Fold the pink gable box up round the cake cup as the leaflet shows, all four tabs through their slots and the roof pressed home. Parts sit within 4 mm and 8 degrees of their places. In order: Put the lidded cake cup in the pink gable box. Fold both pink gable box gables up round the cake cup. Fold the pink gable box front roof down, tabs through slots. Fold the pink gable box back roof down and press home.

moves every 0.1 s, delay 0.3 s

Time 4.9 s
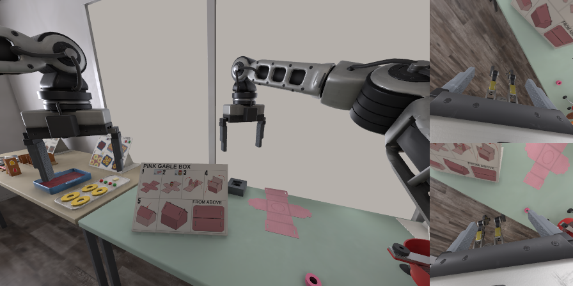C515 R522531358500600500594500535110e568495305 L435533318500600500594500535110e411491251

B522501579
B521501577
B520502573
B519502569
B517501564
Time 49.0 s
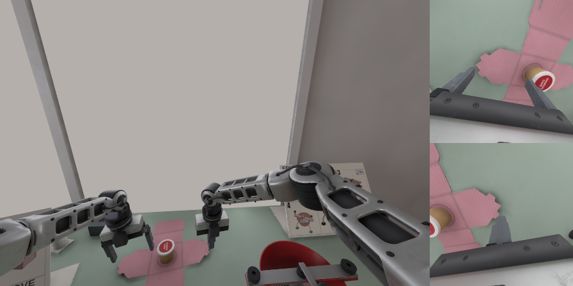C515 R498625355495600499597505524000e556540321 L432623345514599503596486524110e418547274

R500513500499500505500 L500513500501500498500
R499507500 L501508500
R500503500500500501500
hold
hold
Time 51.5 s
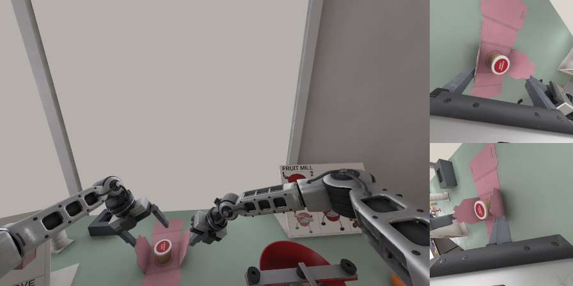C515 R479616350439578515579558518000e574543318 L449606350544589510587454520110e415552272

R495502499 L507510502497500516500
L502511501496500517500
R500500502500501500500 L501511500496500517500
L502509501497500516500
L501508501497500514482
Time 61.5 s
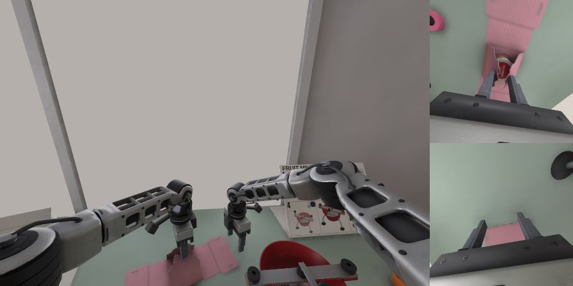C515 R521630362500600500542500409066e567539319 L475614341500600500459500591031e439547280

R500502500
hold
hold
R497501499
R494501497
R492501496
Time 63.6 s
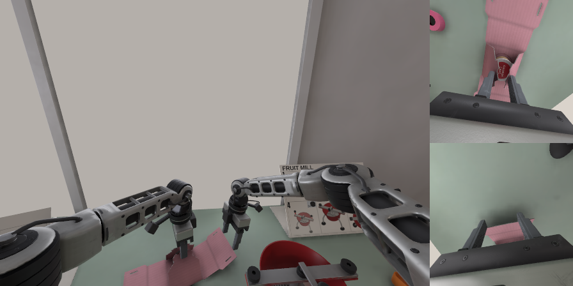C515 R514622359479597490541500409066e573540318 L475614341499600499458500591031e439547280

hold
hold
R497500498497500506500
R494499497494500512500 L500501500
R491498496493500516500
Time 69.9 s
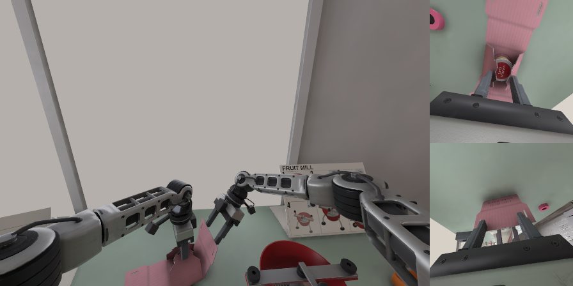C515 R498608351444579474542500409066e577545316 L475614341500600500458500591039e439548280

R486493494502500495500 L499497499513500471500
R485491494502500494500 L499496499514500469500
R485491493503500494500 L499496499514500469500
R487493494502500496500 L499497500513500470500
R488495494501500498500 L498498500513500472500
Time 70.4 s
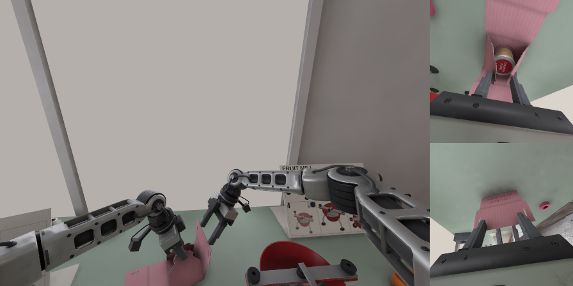C515 R492606349449583477542500409066e575541317 L475614341536592516458500591039e419553274

R489497495 L498499500510500478500
R490499495500500499500 L498500500506500486514
R491500496 L499499500503500493500
R492501497 L498498498501500498535
R493502497 L496496498
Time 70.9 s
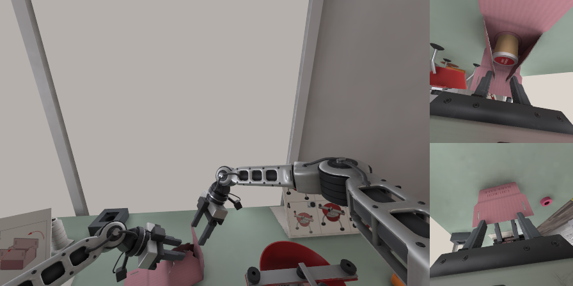C515 R486603346454586479542500409066e570537319 L474612341573559534458500591041e405571258

R495502498 L495495498500500500526
R495502498 L495495498
R495502498 L496496498
hold
hold
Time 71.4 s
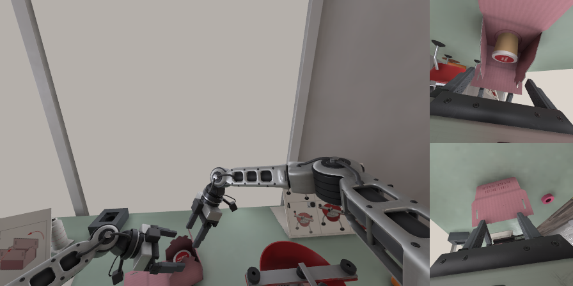C515 R482603344455587479541500409066e567537320 L472610340576555535458500591110e403573255

L500500500
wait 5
R503500501
R505500502
hold
hold
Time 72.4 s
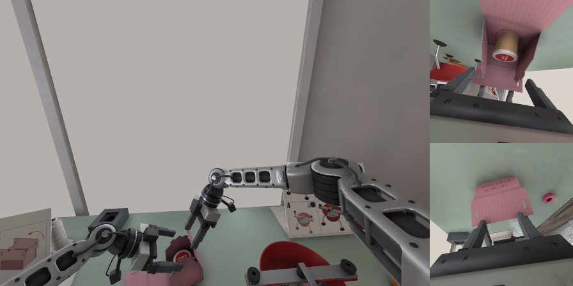C515 R481603344455587479542500409066e566537320 L472610340576556535458500591110e402572254

R498502499
R496502498
R496502498
hold
hold
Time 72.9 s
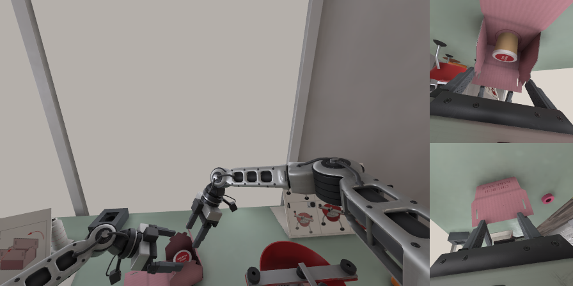C515 R482603344454587479541500409066e566537320 L472610340576556535458500591110e402572254

hold
R497501499
R494502497
R492503497
R493503497
R494503498
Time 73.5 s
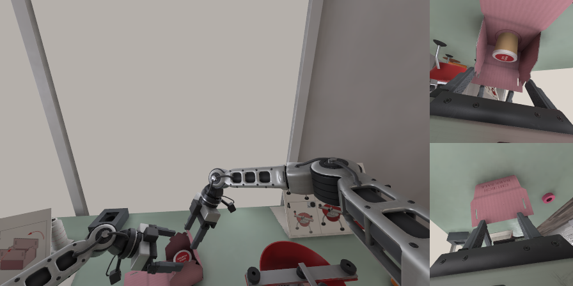C515 R480604344455587479541500409066e565537320 L472610340576556535458500591110e402572254

R495503498
R495504498
R495505498
R495505498
R495505498
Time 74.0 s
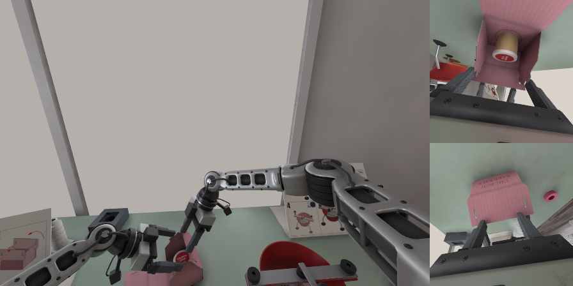C515 R477605342455587479541500409066e563538320 L472610340576556535458500591110e402572254

R497504499
hold
hold
R500500500 L492493497499500502500
R501500501 L483488493497500505491
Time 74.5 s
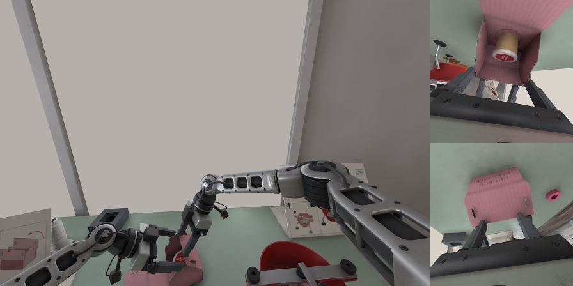C515 R475607341455587479541500409066e561539320 L472610340576556535458500591110e402572254

R504500502500499502500 L470491487494500512500
R506501503498500505500 L461500482491500519473
R509504504497500508500 L453512478489500525500
R510507505496500509500 L448523476487500529483
R510508505495500510500 L447527476485500531500
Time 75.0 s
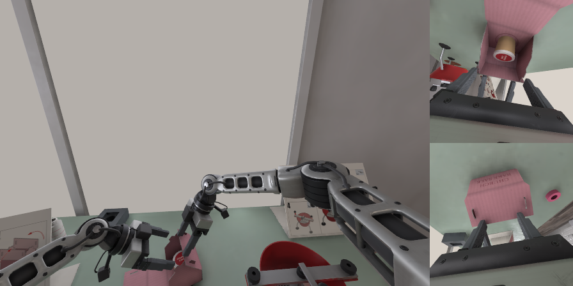C515 R475607341454586479542500409066e562540320 L465606336570564532458500591101e398567253

R509508504496500510500 L450529478485500532500
R508509503496500508500 L460534482486500531500
R505509502497500506500 L472537487488500527500
R501507501498500504500 L485534494492501517500
R499504500 L495527498
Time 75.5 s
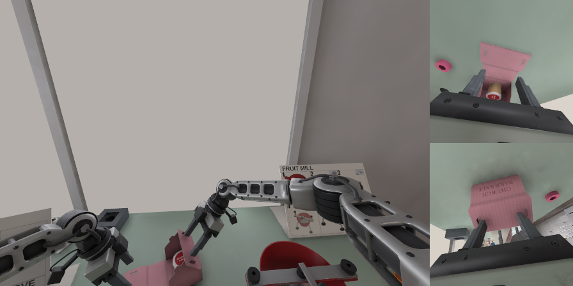C515 R480611344440575473542500409066e569548318 L438618324526596512458500591066e392554253

L500519499499500502500
L501512500
R500500500 L501506500
hold
hold
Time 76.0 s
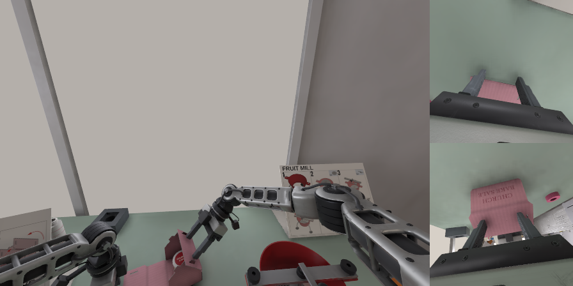C515 R481614344436571470542500409066e570553317 L430633320500600500458500591066e399557259

R498500499500501500500 L502501502
R497501498 L503501504500501500500
R498501499 L505501505
L505501503
L505500502
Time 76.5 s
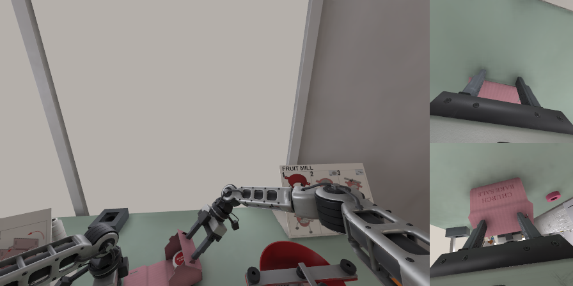C515 R481614344435571471541500409066e570552317 L430635321500600500458500591066e400558259

hold
L502497501
L502493501501500498500
L503488501502500495500
L504484502504500491500
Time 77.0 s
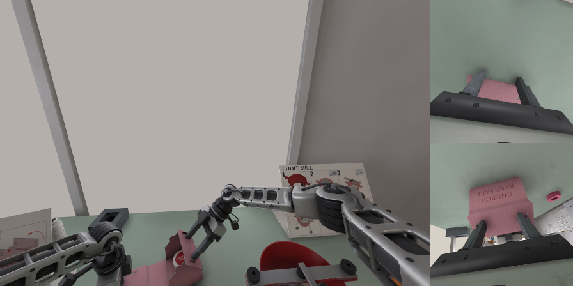C515 R481614344436571471541500409066e570552317 L431634322499600500459500591066e401558261

L505480503505500488500
L507479503506500487500
L508479504506500487500
L509480504506500487500
L510482504505500489500
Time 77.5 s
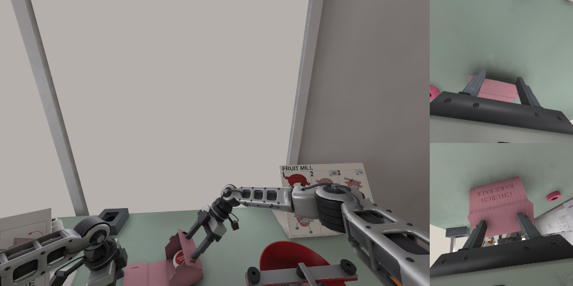C515 R481614344436571471541500409066e570552317 L432627323512599505459500591066e397556257

L509486504504500491500
L505492502502500494500
hold
hold
L503500502503500494500
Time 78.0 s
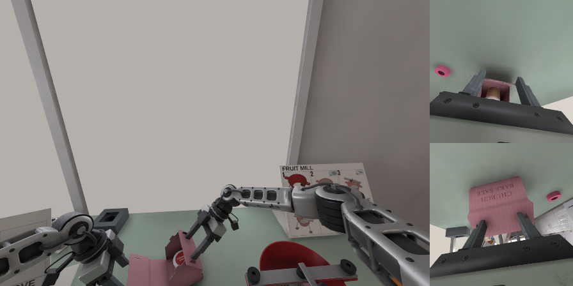C515 R480614344435571471541500409066e570552317 L437617325532594514459500591066e392556251

L506499503506500487500
L508498504507500484500
L512495506508500483500
L520488509507500485500
L529480513505500488500
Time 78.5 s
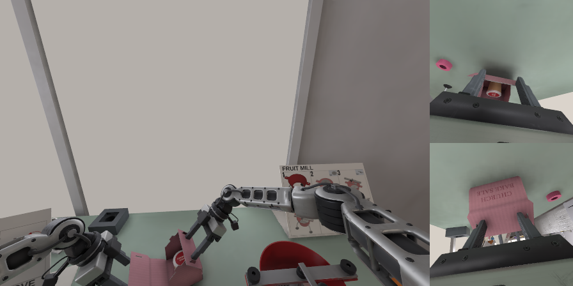C515 R480614344435571471541500409066e570552317 L439617325544588519459500591066e390558248

L535479516504500491500e509500513
L536484516503500493500
L534491515502500496500
L530497513501500498500
L523502510
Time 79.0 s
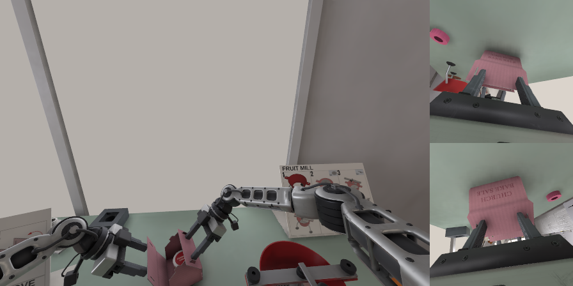C515 R480613344435571471541500409066e570552317 L453609332563573528459500591066e392562248

L517505508
L512505506
L510505504
L507506503
L506506503
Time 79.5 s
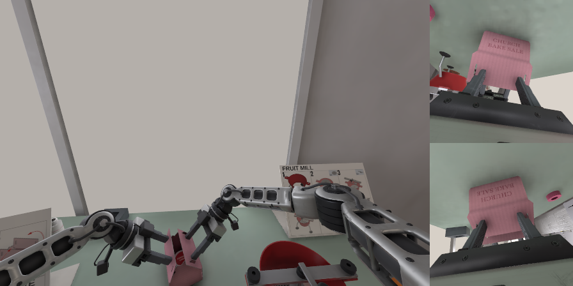C515 R480613344435571471541500409066e570552317 L466608338565571529459500591066e399563256

L505506502
L505506502
hold
hold
hold
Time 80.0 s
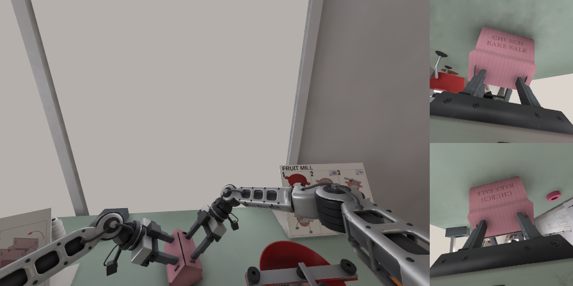C515 R480613344435571471541500409066e570552317 L469611339565571529459500591066e402565259

R506494503 L495494498
R513485505500500500513e511488499 L488486495500500500514
R516474507 L484475493
R515468507500500500522 L484468492500500500533
R515462507 L485461494
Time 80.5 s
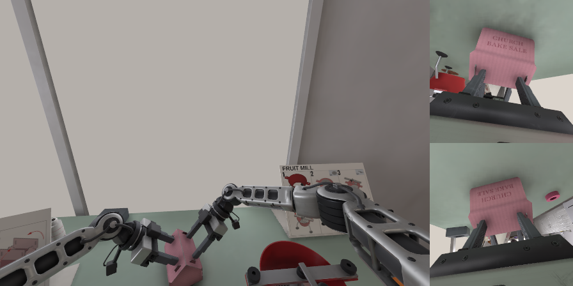C515 R482612344436571471541500409067e571552317 L468610339565571529459500591066e402565258

R514460507500500500509 L486460494499500500509
R511466505 L489467495
R507477503 L493478496
R503489502 L496489498
hold
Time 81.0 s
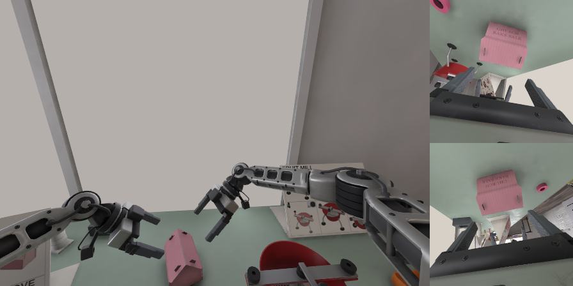C515 R490593348435571471541500409110e578543316 L460591335564571529459500591110e394556254

R500500500
hold
hold
hold
hold
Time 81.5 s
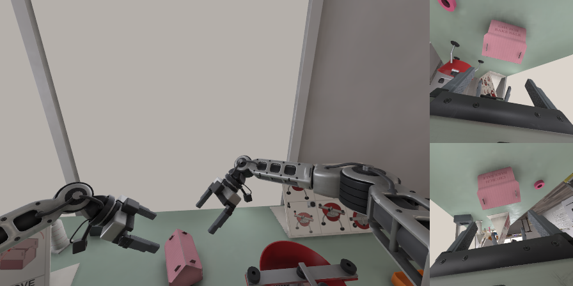C515 R492589349435571471541500409110e579540316 L459587334564571529459500591110e393554253

hold
hold
hold
hold
hold
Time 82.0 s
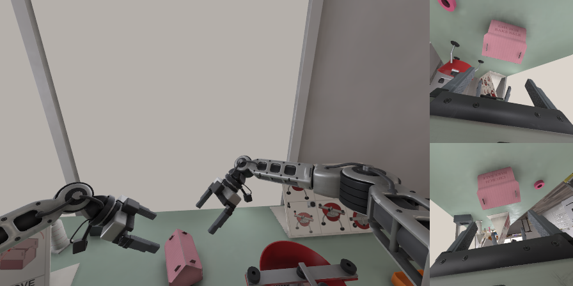C515 R492589349435571471541500409110e580540316 L459587334564571529459500591110e393554253

done
